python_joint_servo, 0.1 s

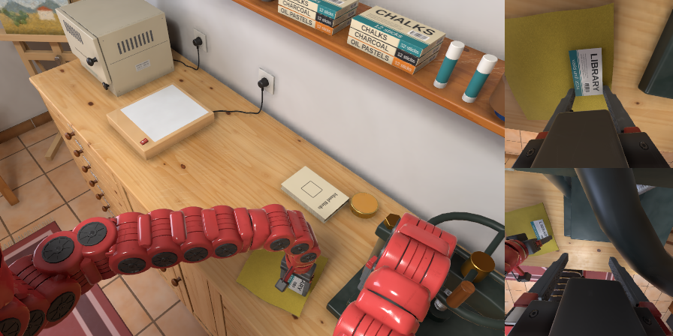R joints 43 35 -25 3 13 -37 12, 683 -204 235, 0 0 -100, 0 -100 0, 80. L joints 15 29 -23 -3 -2 -26 47, 658 -6 19, 0 0 -100, 29 -96 0, 54. Torso joints 728. Camera 270 -251 1002, 45 49 -75, 73 -68 0
right.servo_j([0.743, 0.616, -0.441, 0.052, 0.230, -0.649, 0.205])
right.gripper.move(0.080)
left.servo_j([0.268, 0.511, -0.393, -0.045, -0.032, -0.454, 0.820])
left.gripper.move(0.054)
torso.move(0.728)

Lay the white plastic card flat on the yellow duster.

left.gripper.move(0.064)
